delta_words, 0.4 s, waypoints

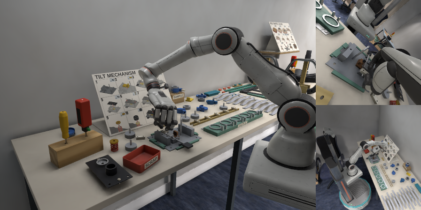R 30 436 958, -10 97 -21, 62 -11 -78, 7, tips 25 46 155, 25 87 157, 9 62 105, -14 57 94, -30 56 84. Base. Camera 476, 0 31 95, 100 -1 0

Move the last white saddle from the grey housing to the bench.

R down 13 near 1 tipaway 0 close 1t500500500i500499500m500500499r500500500l500500500 B500500500
